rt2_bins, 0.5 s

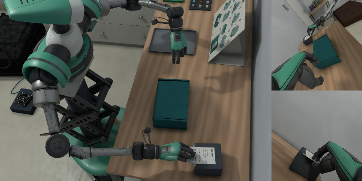R 675 -290 84, 74 15 -65, 64 13 76, 5, tips 16 35 125, 24 55 126, 6 56 126, -10 40 66, -21 39 60. L 512 167 175, -1 -1 -100, -35 94 -1, 44, tips 15 -17 124, 24 -76 125, 6 -76 126, -10 -40 66, -22 -39 60. Base. Camera 744 -859 1290, -26 56 -79, 95 29 -11

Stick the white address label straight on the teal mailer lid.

0 128 128 128 128 128 128 255 129 138 125 127 122 126 127 122 125 128 128 127 128 128 126 128 128 128 128 128 128 139 128 128 128 128 128 128 128 128 128 128 128 128 128 128 128 128 128 128
